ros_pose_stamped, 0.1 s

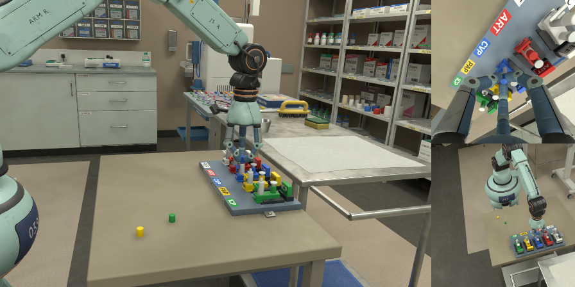R 572 79 82, 0 0 -100, 98 22 1, 8, tips 0 -10 146, 11 7 146, -11 7 146. Base. Camera 262 -757 374, 26 92 -28, 96 -26 4
pose: {position: {x: 0.5723, y: 0.0793, z: 0.0822}, orientation: {x: 0.626, y: 0.780, z: 0.002, w: 0.001}}
gripper: {position: 0.0082}
thumb: {thumb_x: 0.0000, thumb_y: -0.0101, thumb_z: 0.1461}
index: {index_x: 0.0109, index_y: 0.0066, index_z: 0.1460}
middle: {middle_x: -0.0114, middle_y: 0.0069, middle_z: 0.1460}
base: {forward: 0.0000, left: 0.0000, turn_left: 0.000}

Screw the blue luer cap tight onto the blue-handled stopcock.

pose: {position: {x: 0.5736, y: 0.0813, z: 0.0808}, orientation: {x: 0.803, y: 0.596, z: 0.003, w: -0.002}}
gripper: {position: 0.0000}
thumb: {thumb_x: 0.0000, thumb_y: -0.0005, thumb_z: 0.1409}
index: {index_x: -0.0027, index_y: -0.0004, index_z: 0.1381}
middle: {middle_x: 0.0021, middle_y: -0.0006, middle_z: 0.1384}
base: {forward: 0.0001, left: 0.0000, turn_left: 0.000}
